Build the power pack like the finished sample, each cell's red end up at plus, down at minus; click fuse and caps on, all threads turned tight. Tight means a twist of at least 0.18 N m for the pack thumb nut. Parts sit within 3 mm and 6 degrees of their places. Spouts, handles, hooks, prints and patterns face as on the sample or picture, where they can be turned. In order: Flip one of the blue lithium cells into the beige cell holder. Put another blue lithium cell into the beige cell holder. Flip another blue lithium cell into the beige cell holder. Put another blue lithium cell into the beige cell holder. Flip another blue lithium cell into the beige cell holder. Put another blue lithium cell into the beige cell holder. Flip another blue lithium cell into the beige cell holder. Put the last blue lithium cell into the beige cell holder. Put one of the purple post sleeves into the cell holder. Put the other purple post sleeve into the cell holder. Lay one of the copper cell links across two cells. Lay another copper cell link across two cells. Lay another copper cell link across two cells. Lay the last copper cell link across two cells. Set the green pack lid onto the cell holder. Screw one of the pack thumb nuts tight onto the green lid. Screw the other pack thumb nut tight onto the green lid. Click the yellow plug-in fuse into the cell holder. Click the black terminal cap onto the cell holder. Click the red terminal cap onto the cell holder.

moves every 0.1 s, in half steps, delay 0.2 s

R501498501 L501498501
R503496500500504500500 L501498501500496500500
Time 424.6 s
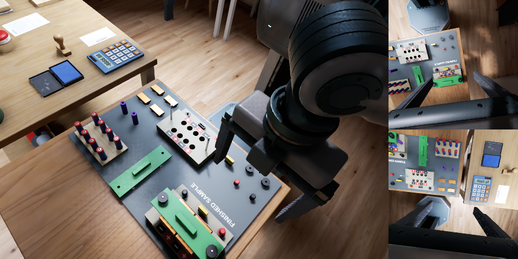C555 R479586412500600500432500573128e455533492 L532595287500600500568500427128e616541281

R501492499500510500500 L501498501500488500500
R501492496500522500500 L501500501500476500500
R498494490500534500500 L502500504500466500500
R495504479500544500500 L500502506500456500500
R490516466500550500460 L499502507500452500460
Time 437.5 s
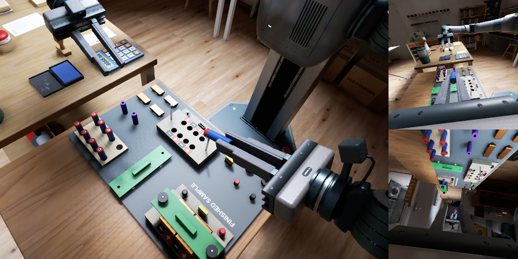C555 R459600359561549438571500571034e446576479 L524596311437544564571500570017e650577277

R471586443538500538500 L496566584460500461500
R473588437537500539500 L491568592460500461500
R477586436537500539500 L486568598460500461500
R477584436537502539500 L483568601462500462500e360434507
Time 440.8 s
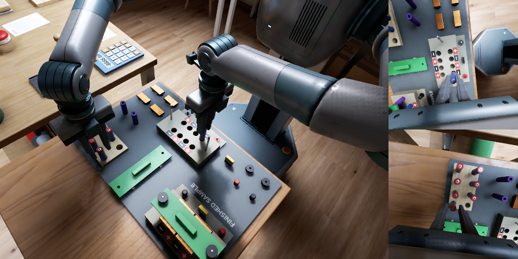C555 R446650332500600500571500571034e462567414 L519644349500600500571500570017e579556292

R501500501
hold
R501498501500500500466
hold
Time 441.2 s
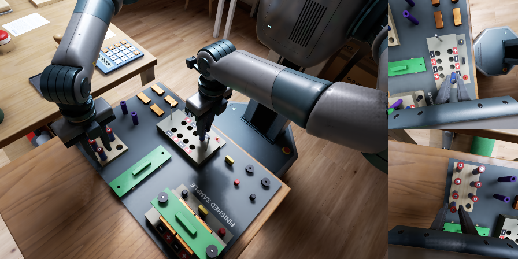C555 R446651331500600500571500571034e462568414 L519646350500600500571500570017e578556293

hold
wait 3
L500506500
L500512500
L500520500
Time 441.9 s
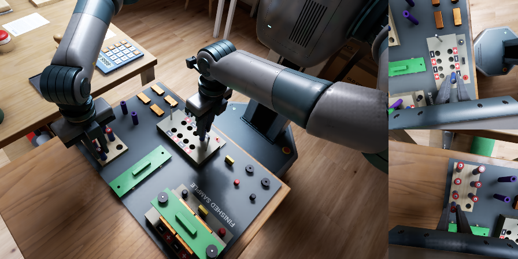C555 R446652331500600500571500571017e462568414 L519646350500600500571500570017e578556293

L500524500
L500524500
L500520500
hold
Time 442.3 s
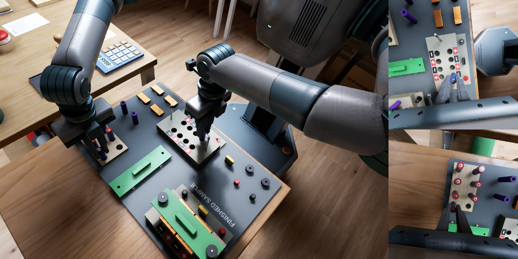C555 R446652331500600500571500571017e462568414 L519649350500600501571500570017e578558293

hold
L501510499500500500500
hold
hold
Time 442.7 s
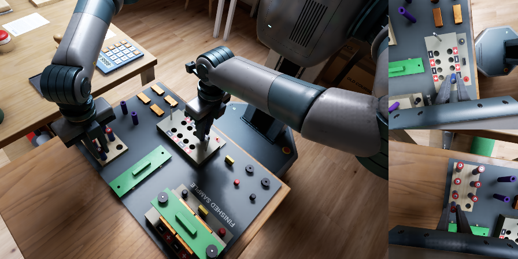C555 R446651332500600500571500571017e462568414 L519649350500600500571500570017e578559293

hold
L501504499
L501500499500500500510
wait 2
L503496503
R503494503
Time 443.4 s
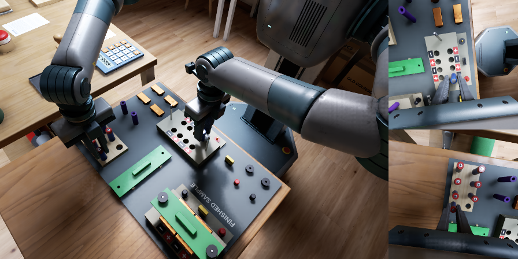C555 R446652331500600500571499571017e462568414 L519650349500600501571499570027e578559292

R503480503
R506462503 L501494501
R520450505 L501482501503500503500
R544448508 L500464500506500508500
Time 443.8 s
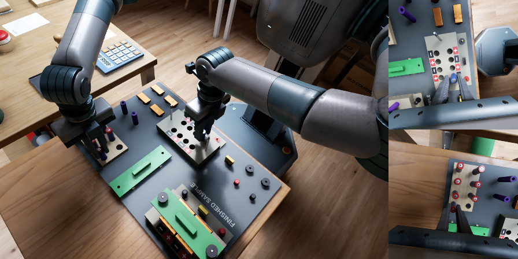C555 R446650331500600500571500571017e462566414 L519650349500600500571500570027e578559292

R577452514 L498446496516500518500
R607452517 L497432486525500526507
R628454520 L499422466533500533500
R640454522 L502416445537500537500
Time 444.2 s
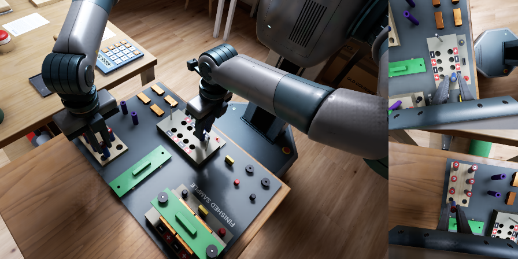C555 R453643333500600500571500571017e461561417 L519644349495600505571500570027e585557289

R645458525 L504410419537500537500e667522439
R648460525 L507406401537500537500e675524449
R648462525e516458485 L508404388537500537500
R647462526 L511404382535500535500
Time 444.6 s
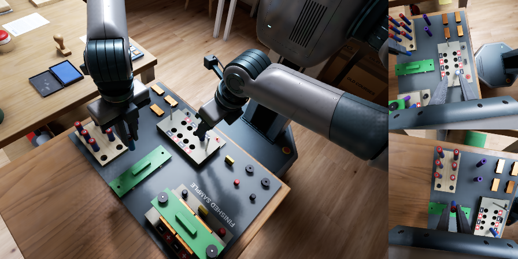C555 R473637336499600500571501571017e461554419 L519632341477595523571500570034e609560279

R647466526 L512404378535498535500
R640470525 L510406379536498538500
R623480523 L509416389536500538500
R599490520 L506424405536500538500
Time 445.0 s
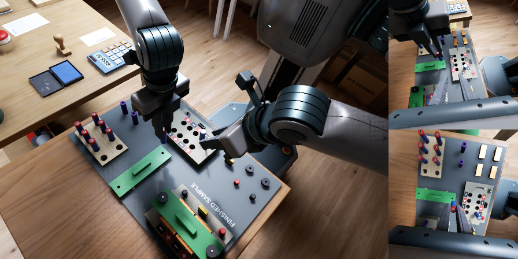C555 R496631339500600500571500571017e464547416 L520617322461582541571499570034e632565275

R566502514 L503440429533500535500
R537512510 L501456452530500530500
R517512505 L500472473522500523500
R507510504 L499482486515500516500
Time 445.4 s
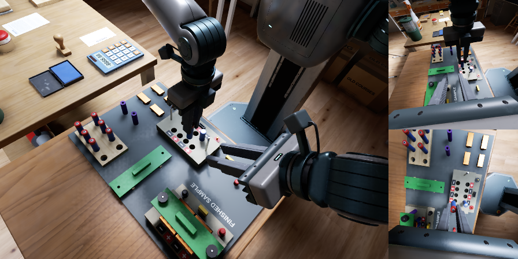C555 R511630342500600500571500571017e467546412 L521606308446564555571500570034e643573276

hold
hold
hold
hold
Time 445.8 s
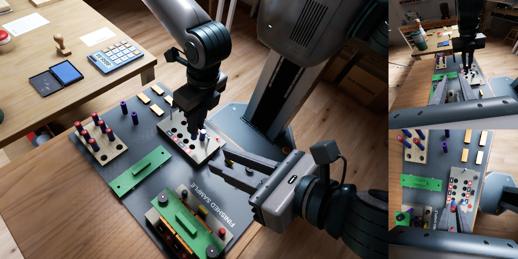C555 R512632342500600500571500571017e467547412 L521604305441554560571500570034e645576276

hold
R499510501499500501500
R499524501
R499542501
R500552503
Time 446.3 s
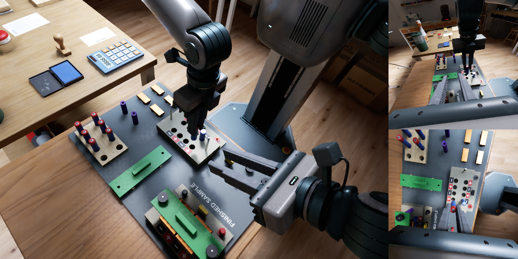C555 R512633342500600500571500571017e467547411 L521603305441554560571500570034e645576276

R500556503
R500554503
R500542503
R500530503e504518490
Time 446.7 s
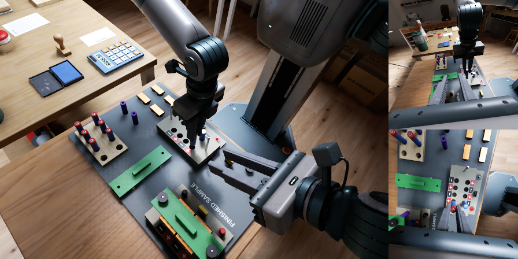C555 R512641342500600500571500571017e466552410 L521604305441554560571500570034e645576276

hold
hold
hold
hold
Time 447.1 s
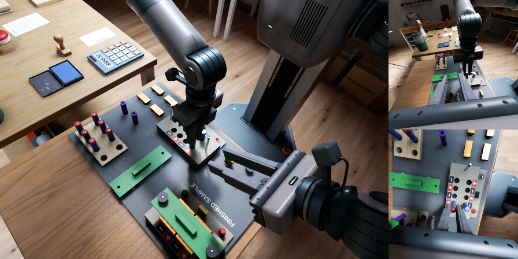C555 R512645342499600500571500571017e466554410 L521604305441554560571500570034e645576276

hold
hold
hold
R497498503
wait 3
R500504503
R500510503
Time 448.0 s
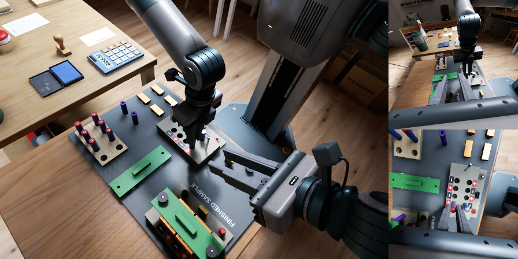C555 R512645342500600500571500571017e466554410 L521604305441554560571500570034e645576276

R500518503
R500522503
R500520503
R500516503
